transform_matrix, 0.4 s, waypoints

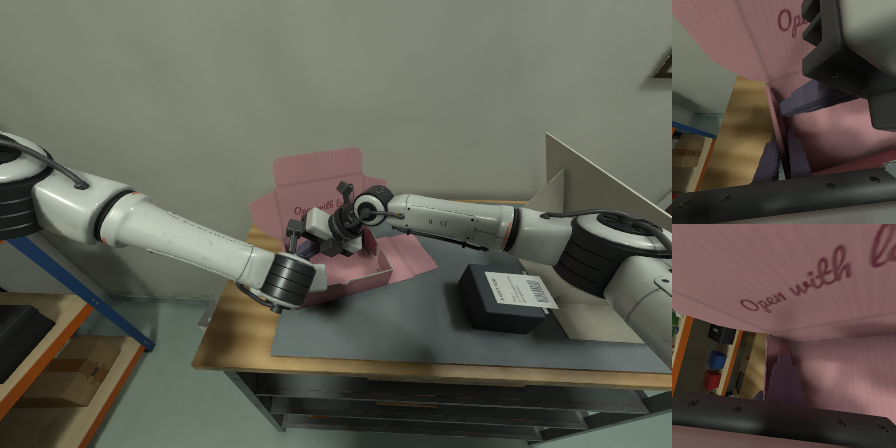R 537 99 62, 16 65 -75, 11 -76 -64, 0. L 491 108 39, 56 17 -81, 16 -98 -10, 14. Base. Head 0 42. Camera 153 0 521, 74 0 -67, 0 -100 0
right matrix: 0.982 0.107 0.155 0.537 -0.019 -0.763 0.647 0.099 0.188 -0.638 -0.747 0.062; gripper: 0.000
left matrix: 0.811 0.162 0.563 0.491 0.077 -0.982 0.172 0.108 0.580 -0.097 -0.809 0.039; gripper: 0.014
base: 0.000 0.000 0.000
head: -0.001 0.734

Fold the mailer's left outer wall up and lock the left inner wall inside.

right matrix: 0.980 -0.038 0.194 0.526 -0.147 -0.793 0.591 0.050 0.131 -0.608 -0.783 0.114
left matrix: 0.814 0.154 0.560 0.491 0.072 -0.983 0.167 0.108 0.577 -0.095 -0.811 0.039; gripper: 0.007
head: -0.008 0.728
